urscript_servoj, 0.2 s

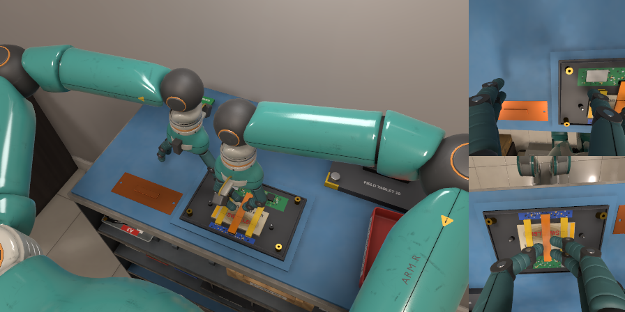R joints 138 47 -88 113 111 -79 2, 399 -2 65, -1 0 -100, 1 100 0, 9, tips 0 -14 145, 12 13 146, -12 12 146. L joints 126 65 -81 117 -77 90 -17, 445 133 59, 2 8 -100, -10 -99 -8, 126, tips 0 75 146, 12 -74 146, -12 -74 146. Torso joints 357. Base. Camera 64 -163 700, 55 27 -79, 41 -91 -4
servoj([2.4071, 0.8212, -1.5441, 1.9688, 1.9307, -1.3722, 0.0397]) # right
rq_move(237) # right
set_thumb([0.000, -0.014, 0.145]) # right
set_index([0.012, 0.013, 0.146]) # right
set_middle([-0.012, 0.012, 0.146]) # right
servoj([2.2038, 1.1402, -1.4219, 2.0475, -1.3437, 1.5647, -0.2911]) # left
rq_move(0) # left
set_thumb([0.000, 0.075, 0.146]) # left
set_index([0.012, -0.074, 0.146]) # left
set_middle([-0.012, -0.074, 0.146]) # left
set_torso([0.357])
set_base([0.000, 0.000, 0.0000])

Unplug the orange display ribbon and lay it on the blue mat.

rq_move(236) # right
set_middle([-0.012, 0.013, 0.147]) # right
servoj([2.1941, 1.1385, -1.4254, 2.0511, -1.3543, 1.5575, -0.2881]) # left
set_base([0.000, 0.000, 0.0003])
